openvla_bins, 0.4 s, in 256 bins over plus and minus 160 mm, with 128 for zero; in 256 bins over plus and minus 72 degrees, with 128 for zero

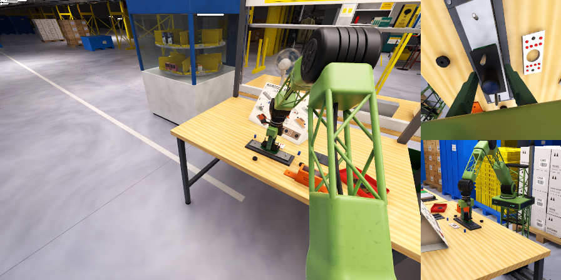R 347 33 1014, 0 82 58, 62 -46 64, 54. Base. Camera 666, 0 -82 -58

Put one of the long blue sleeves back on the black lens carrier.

128 120 123 128 128 128 133 128 128 128
